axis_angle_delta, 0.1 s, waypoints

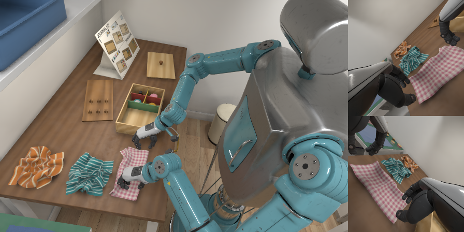R 443 -76 81, 0 0 -100, 99 14 1, 30, tips 15 24 124, 21 69 125, 4 69 125. L 451 114 91, 0 0 -100, -100 4 0, 29, tips 15 -25 124, 21 -69 125, 4 -69 125. Base. Camera 377 501 853, -4 -72 -70, -99 -8 14

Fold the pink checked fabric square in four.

right position: -0.4 -1.0 0.2; rotation: 0.00 0.00 -1.00 8.0; gripper: 3.0; thumb: 0.0 0.0 0.0; index: 0.0 0.0 -0.1; middle: 0.0 0.0 0.0
left position: -0.2 -0.5 -0.6; rotation: 0.03 -0.54 -0.84 0.1; gripper: 3.0; thumb: 0.0 0.0 0.0; index: 0.0 0.1 0.0; middle: 0.0 0.0 0.0
